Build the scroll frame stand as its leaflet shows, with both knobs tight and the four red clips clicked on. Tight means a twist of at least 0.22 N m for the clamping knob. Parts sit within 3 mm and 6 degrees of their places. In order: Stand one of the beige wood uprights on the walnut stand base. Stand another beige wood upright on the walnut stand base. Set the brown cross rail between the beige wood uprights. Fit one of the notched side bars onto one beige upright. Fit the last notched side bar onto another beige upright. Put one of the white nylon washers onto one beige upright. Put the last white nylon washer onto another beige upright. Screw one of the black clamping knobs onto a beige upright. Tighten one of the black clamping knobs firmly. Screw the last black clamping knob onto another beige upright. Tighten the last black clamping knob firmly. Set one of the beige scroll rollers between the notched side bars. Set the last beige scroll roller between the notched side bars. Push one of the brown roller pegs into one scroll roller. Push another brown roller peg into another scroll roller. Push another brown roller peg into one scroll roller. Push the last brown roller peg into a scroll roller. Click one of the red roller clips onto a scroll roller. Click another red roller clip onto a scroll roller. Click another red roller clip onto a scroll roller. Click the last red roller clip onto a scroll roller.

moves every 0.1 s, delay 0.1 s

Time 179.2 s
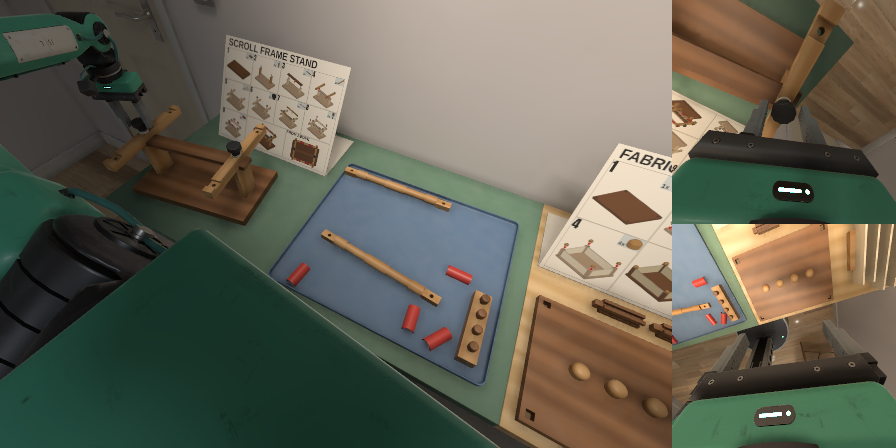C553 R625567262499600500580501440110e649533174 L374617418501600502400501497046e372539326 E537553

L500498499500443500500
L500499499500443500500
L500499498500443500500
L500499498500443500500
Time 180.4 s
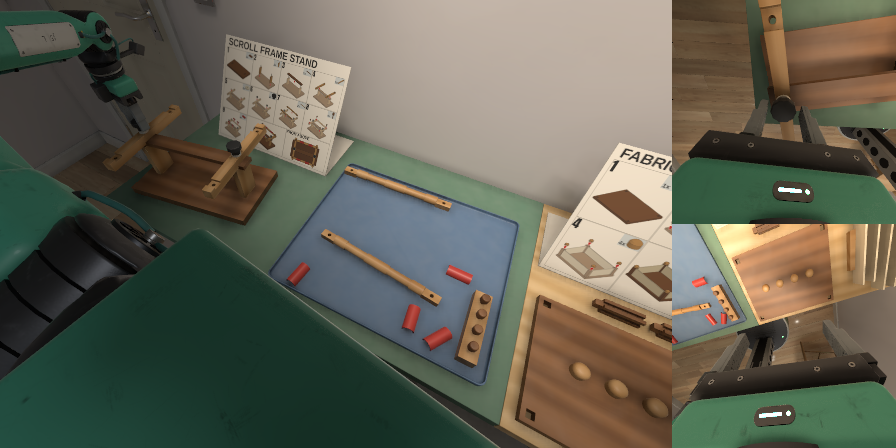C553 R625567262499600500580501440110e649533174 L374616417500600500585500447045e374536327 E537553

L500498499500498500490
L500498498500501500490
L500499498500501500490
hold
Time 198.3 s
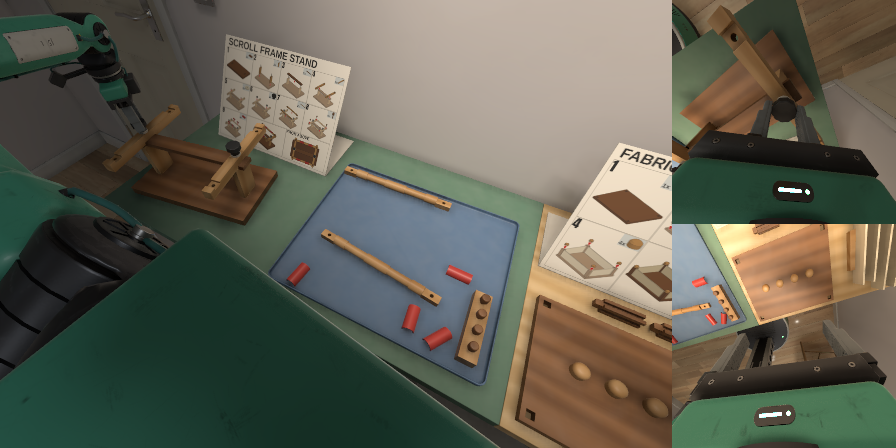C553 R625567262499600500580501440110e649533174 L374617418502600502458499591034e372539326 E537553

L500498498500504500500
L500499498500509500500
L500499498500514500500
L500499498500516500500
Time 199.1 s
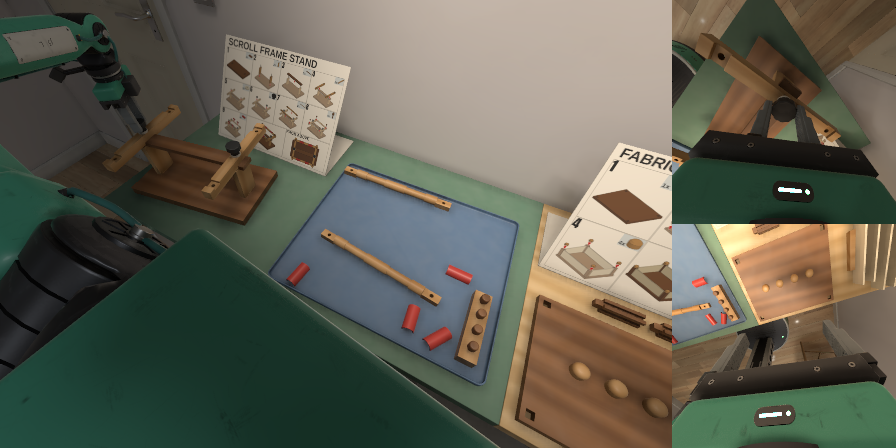C553 R625567262499600500580501440110e649533174 L374617418503600502487498599034e371540326 E537553

hold
L499498498500502500512
L499497498
hold
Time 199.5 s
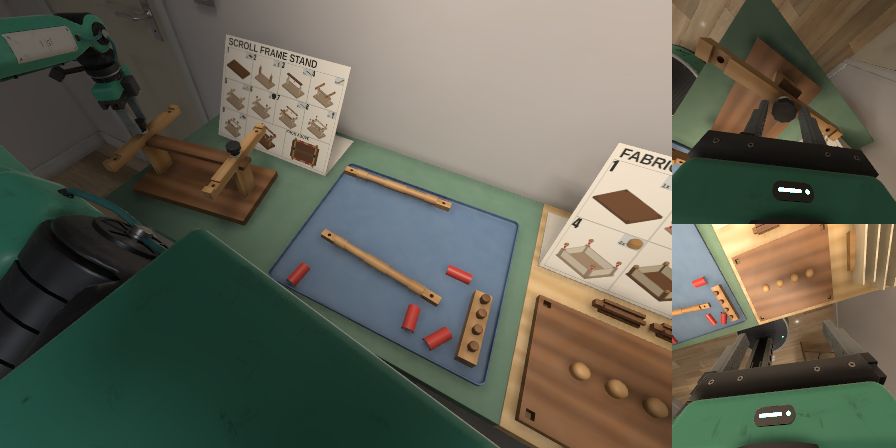C553 R625567262499600500580501440110e649533174 L374617418503600502490498599046e372540326 E537553

L501498499
hold
hold
hold
hold
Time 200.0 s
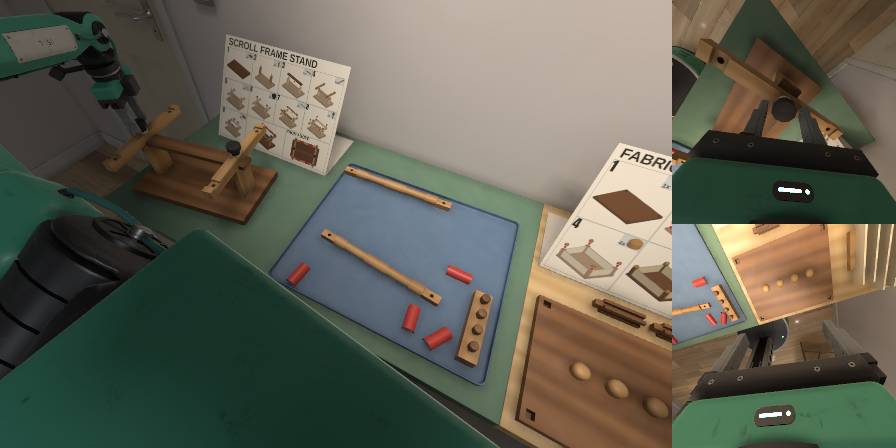C553 R625567262499600500580501440110e649533174 L374617418503600502490498600046e372540326 E537553

L500487498
L501476498500500500483
L508469497500502501500
L518470496500504501500
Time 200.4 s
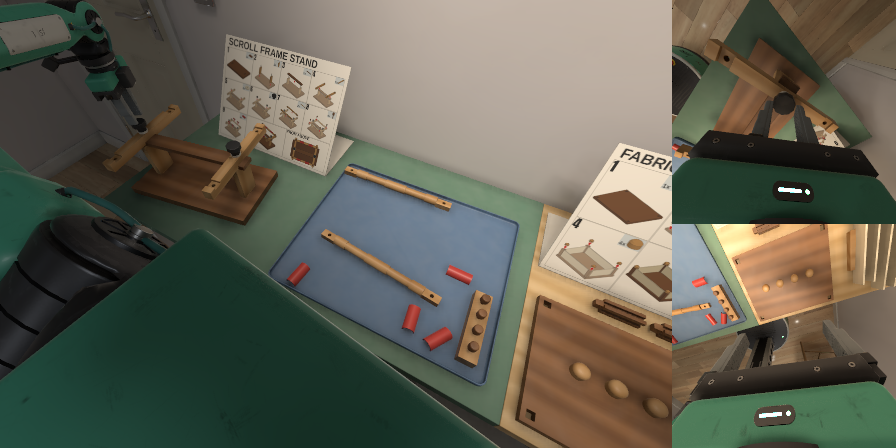C553 R625567262499600500580501440110e649533174 L374610417503600502491498600029e371538325 E537553

L533480495500504500500
L547493494500505500500
L554501494499505500500
L554502494499505500500
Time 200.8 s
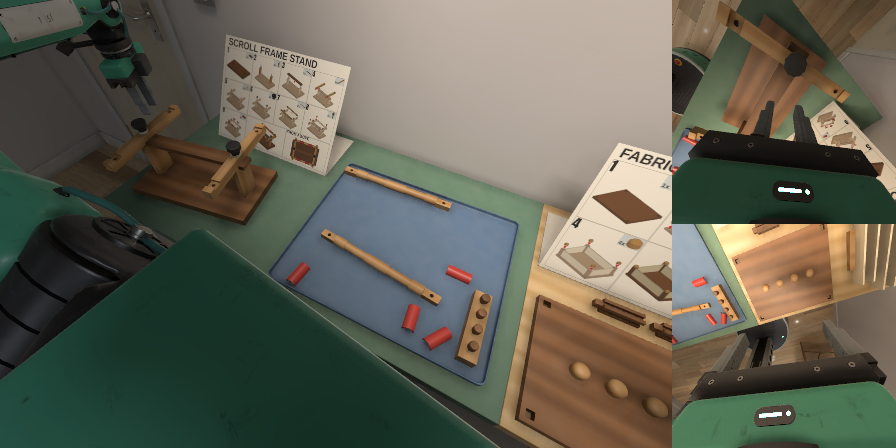C553 R625567262499600500580501440110e649533174 L390604416502600501498499600029e371535324 E537553

L554501493500505500500
L554501492500505500500
L554501493500505499500
L554502494500505499500
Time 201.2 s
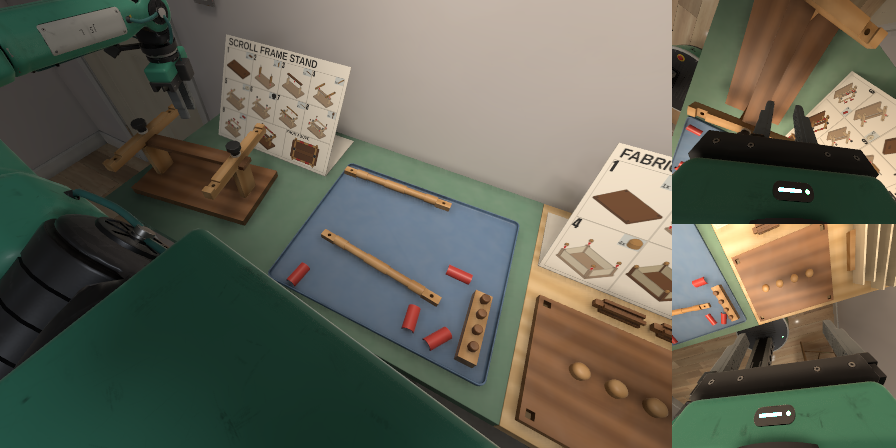C553 R625567262499600500580501440110e649533174 L414605413501600501505499600029e373542328 E537553

L554504493500504500500
L554506493500504500500e521550522
L554506493500505500500
L554506493500505500500
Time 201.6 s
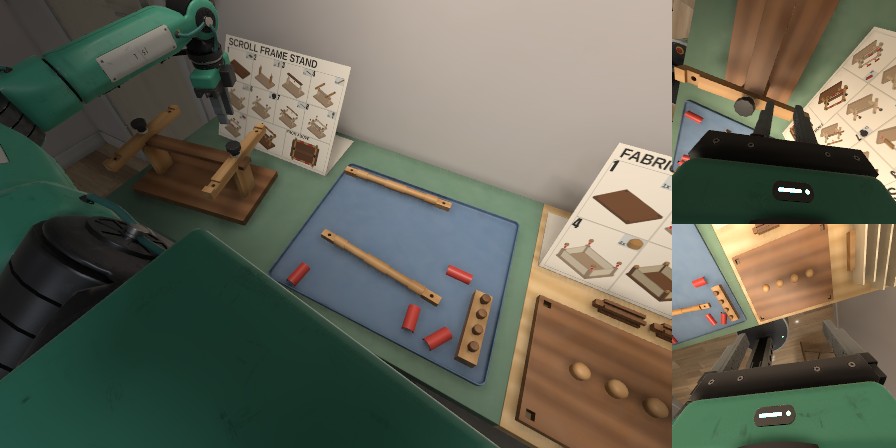C553 R625567262499600500580501440110e649533174 L437607411502600501512499599029e379561336 E537553

L553509493500505500500
L553510494500505500500
L553511494500505500500
L552511493500505500500e534517519
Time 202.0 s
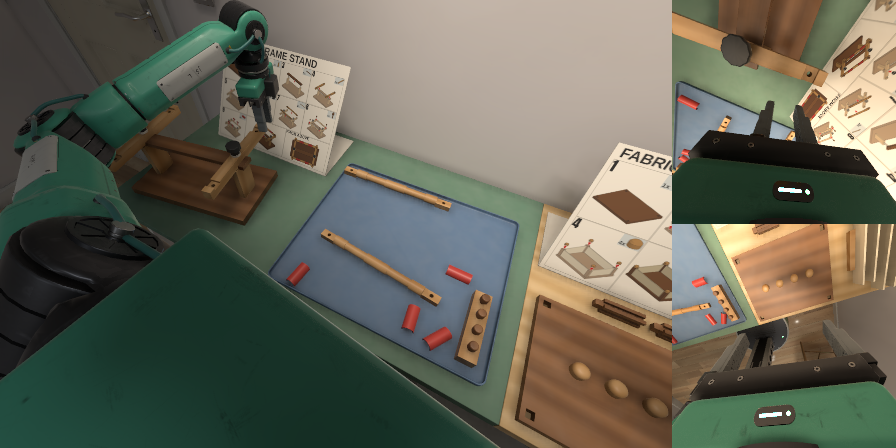C553 R625567262499600500580501440110e648533174 L460611408501600500519500598029e392577345 E537553

L552512493500505500500e535513518
L552512493500505500500e536512517
L551514493500505500500e536509516
L550515494501505500500e538509515
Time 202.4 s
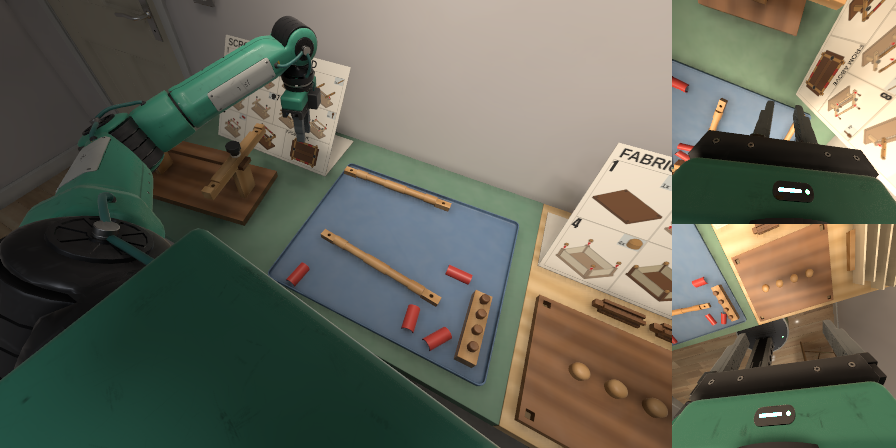C553 R625567262499600500580501440110e648533174 L483617406501600500527500596029e407584352 E537553

L550517494501505500500e541514512
L550518494500505500500
L549519494500505500500
L549519494500505500500
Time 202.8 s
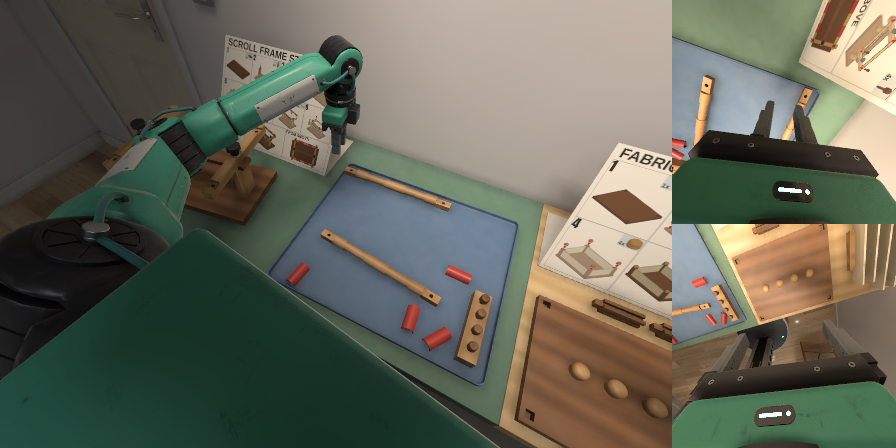C553 R625567262499600500580501440110e648533174 L505625404500600500534500594029e424589358 E537553

L549519494500505500500
L550518494501504500500
L549518494501504500500
L547519494500505499500
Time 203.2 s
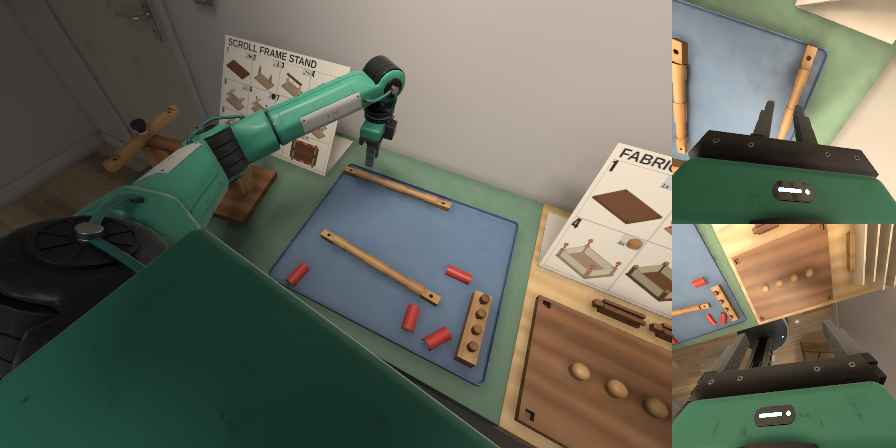C553 R625567262499600500580501440110e648533174 L527634401499600500540501592029e443593360 E537553

L539519495500504499500
L529521496501503500500
L516519498501503500500
L505517498
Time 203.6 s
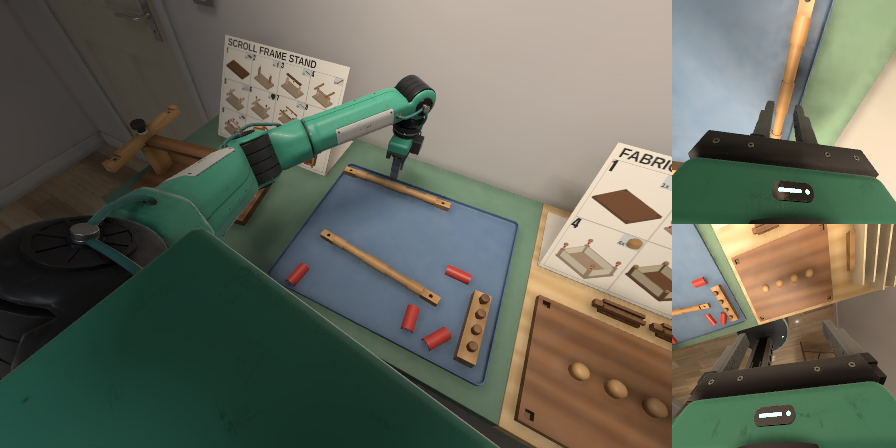C553 R625567262499600500580501440110e648533174 L543643399499600500546501589029e458596359 E537553

L500509499
hold
L499499500
hold
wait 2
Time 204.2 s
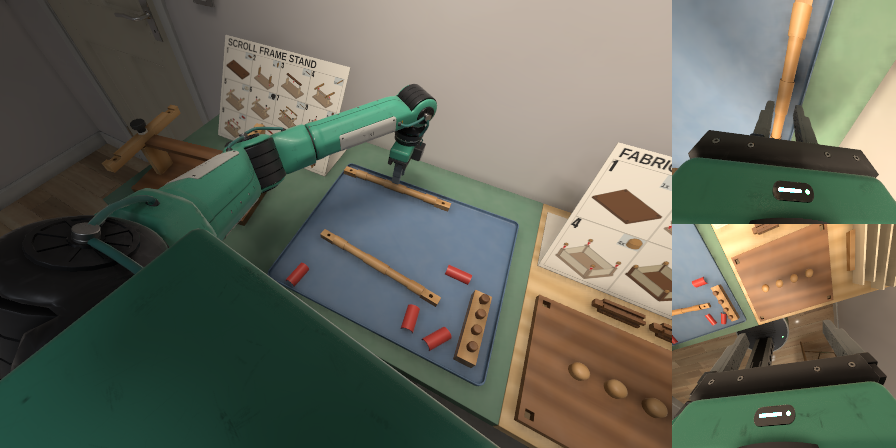C553 R625567262499600500580501440110e648533174 L544647399499600500546500589029e460597358 E537553

L498500500
hold
L498500500
hold
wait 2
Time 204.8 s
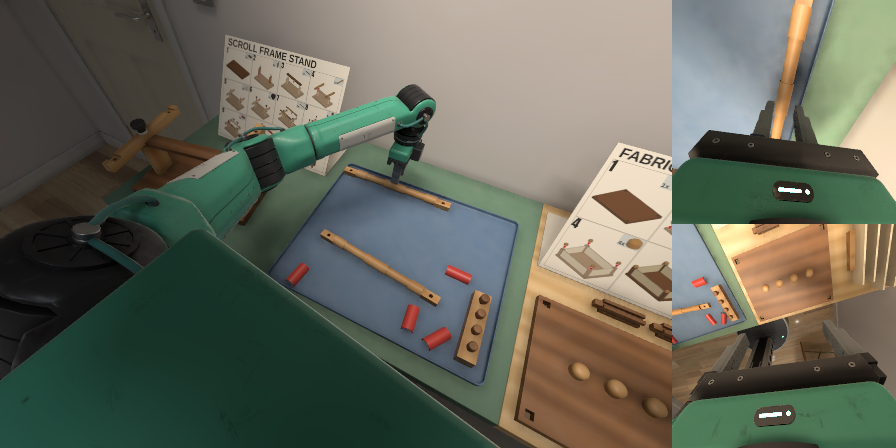C553 R625567262499600500580501440110e648533174 L543647400499600500546500589029e460597358 E537553

L499507500e503505497
L499514499e503509495
L498518499500501499500
L498517500
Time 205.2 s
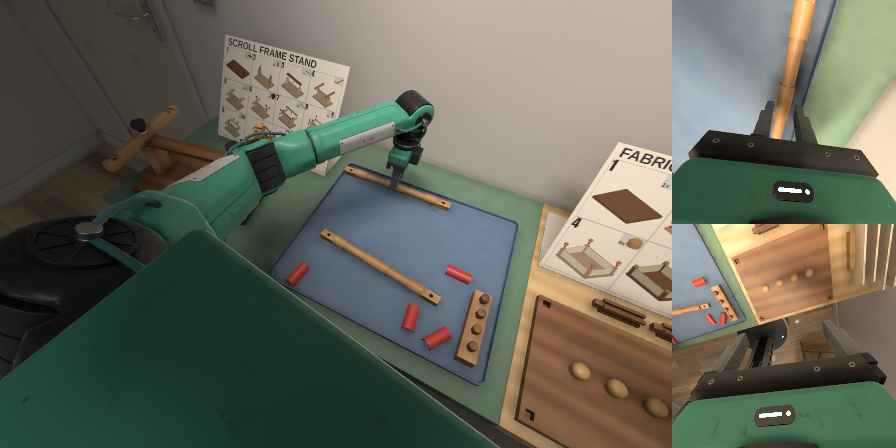C553 R625567262499600500580501440110e648533174 L543651399499600500546500589029e460599357 E537553

L498515499
L499510499
L499504500
hold
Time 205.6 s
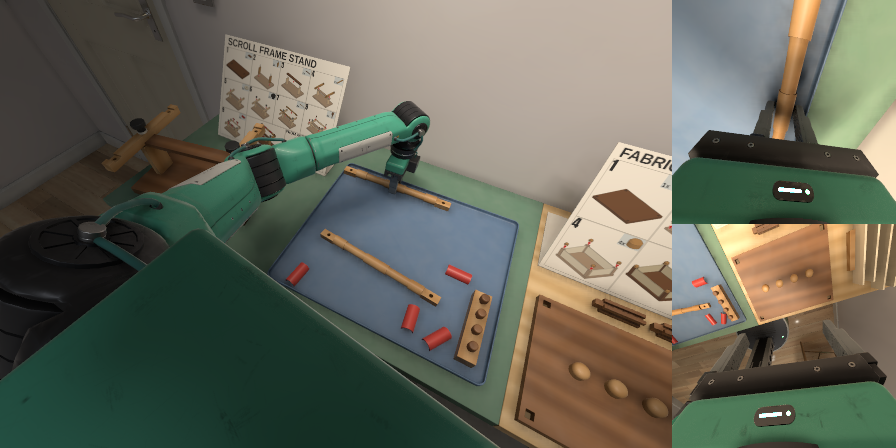C553 R625567262499600500580501440110e648533174 L543657400500600500547500588029e460602356 E537553

L499499499
L499499499500500500471
hold
hold
hold
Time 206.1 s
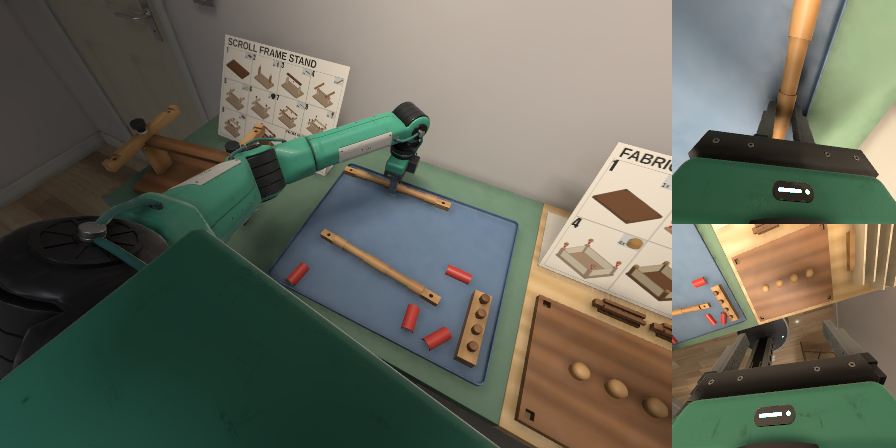C553 R625567262499600500580501440110e648533174 L543657399500600500547500588023e460602356 E537553

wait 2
L499488500
L499476500
L499465500
L497459499
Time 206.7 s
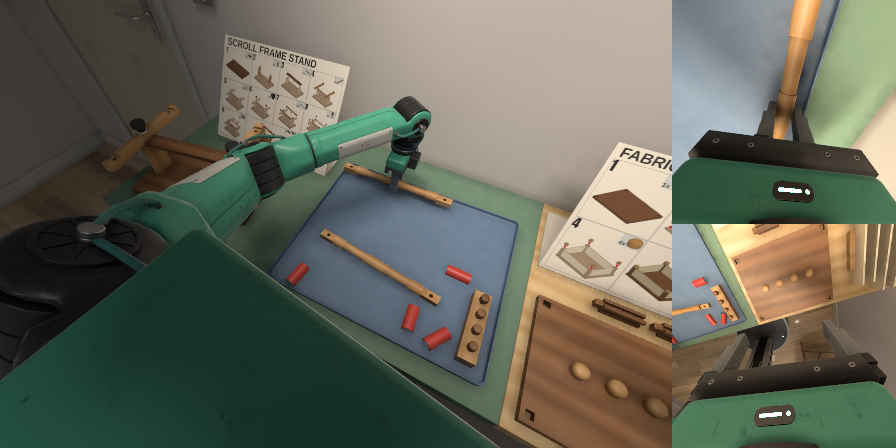C553 R625567262499600500580501440110e648533174 L543652400500600500547500588023e459600357 E537553

L487455501500499500500
L475456504500498500500
L465461506e475489505
L460465507499498500500e471488504
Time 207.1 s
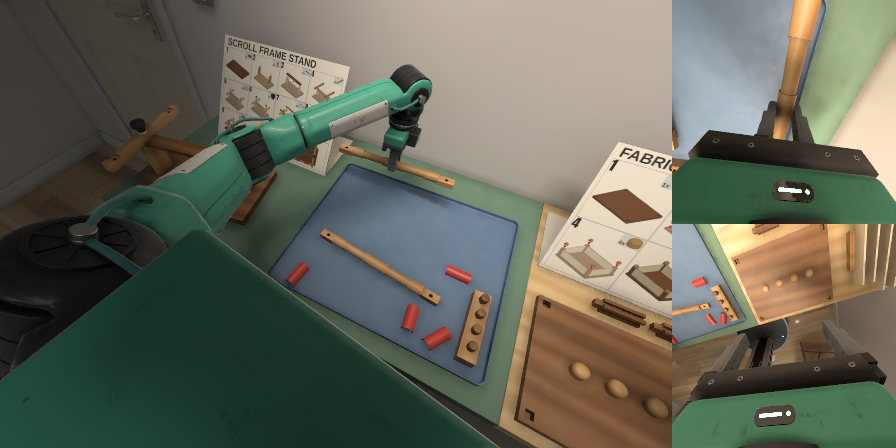C553 R624567262499600500580501440110e648533174 L537634400500600501546499589023e453593360 E537553

L458468506e465479506
L457467507500499500500e462475505
L456468507500498500500e463472504
L456470507e465474501
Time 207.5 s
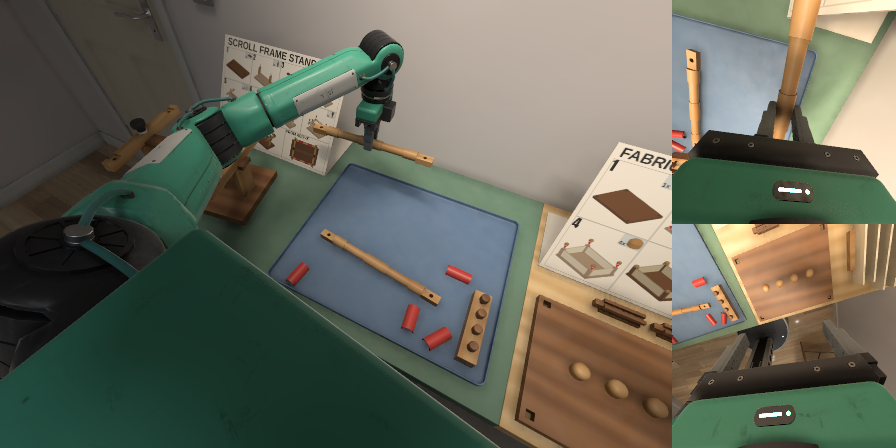C553 R625567262499600500580501440110e648533174 L520620404500600501544499590023e438585362 E537553

L455471507499498500500
L453474507
L451478508500499500500
L450481508500498500500
